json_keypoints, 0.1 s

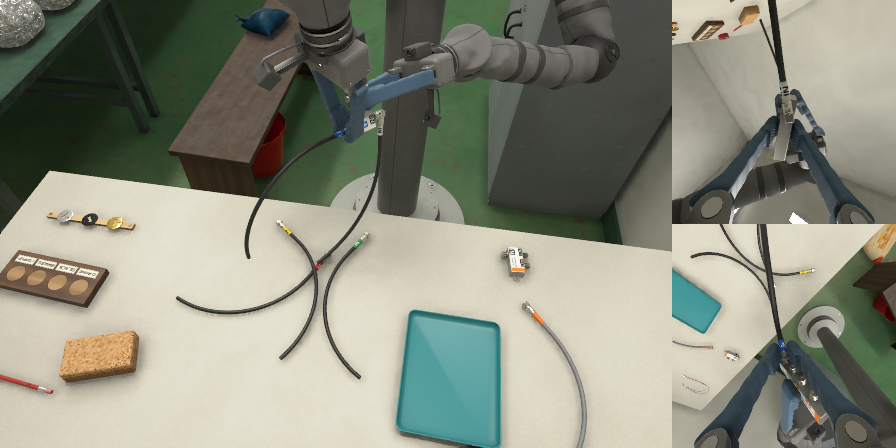R 662 -77 265, -13 11 -98, -65 -76 0, 10. L 617 -61 288, 75 -64 14, 53 72 45, 16. Camera 1228 13 753, -61 -13 -78, -16 99 -4
{"right": {"points": [677.9, -90.1, 383.1, 671.7, -65.4, 264.9, 652.4, -87.9, 265.0]}, "left": {"points": [526.6, 16.2, 271.8, 626.6, -48.0, 296.2, 607.2, -74.1, 279.8]}}

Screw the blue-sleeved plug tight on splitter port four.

{"right": {"points": [677.7, -90.9, 383.3, 668.2, -69.9, 265.1, 655.2, -85.1, 265.1]}, "left": {"points": [523.6, 12.9, 270.1, 618.7, -57.8, 291.6, 609.2, -71.2, 279.6]}}
